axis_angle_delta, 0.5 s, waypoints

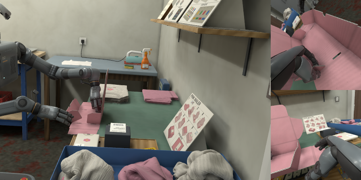R 495 -208 64, 49 61 -63, 85 -49 19, 89, tips 17 -6 123, 28 100 125, 6 100 124, -17 99 122. L 627 110 26, 22 19 -96, -9 98 18, 27, tips 15 -31 123, 23 -44 116, 6 -105 123, -13 -45 108. Base. Camera 848 -1640 626, 1 97 -26, 100 1 8

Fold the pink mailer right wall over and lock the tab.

right position: -1.6 -0.2 -6.1; rotation: 0.72 0.04 -0.70 29.3; gripper: 8.9; thumb: 0.0 0.0 0.0; index: 0.0 -0.1 0.0; middle: 0.0 0.0 0.0; ring: 0.0 0.0 0.0
left position: 0.0 0.4 -1.5; rotation: 0.38 0.88 0.28 1.9; gripper: 1.2; thumb: 0.1 -1.4 -0.4; index: -0.1 0.6 -0.4; middle: 0.0 -0.8 -0.1; ring: 0.0 0.6 -0.2
base: 0.0 0.0 0.0
